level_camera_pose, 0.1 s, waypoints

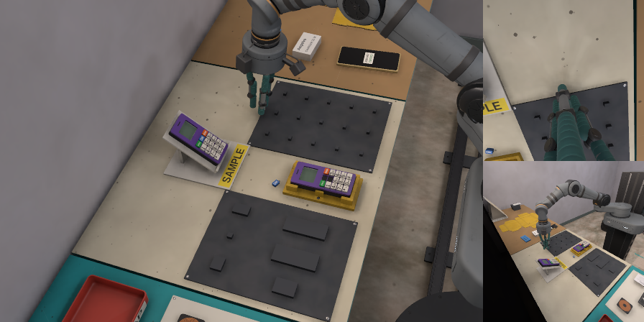R -26 1019 1047, -10 99 0, -18 -2 98, 19. Camera 1830, -5 76 65, 100 7 0
R494755512490599500482498598019

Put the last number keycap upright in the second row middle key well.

R500754507462591486451492587016
